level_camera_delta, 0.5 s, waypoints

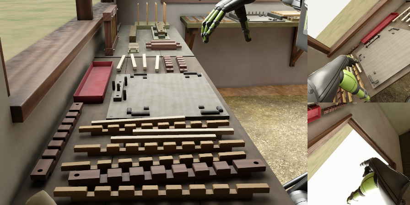R 18 -33 1347, -98 -12 19, -17 -9 -98, 72, tips 15 -12 123, 16 105 124, 6 44 75, -10 40 66, -21 39 60. L 203 163 922, 0 100 0, 100 0 -4, 96, tips 15 12 123, 21 -106 124, 4 -106 125, -13 -107 122, -28 -104 102. Base. Camera 378, 0 36 93, 100 1 0

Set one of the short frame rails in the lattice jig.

R521656590409549420499t500500500i500500500m500500500r500500500l500500500 L500500500
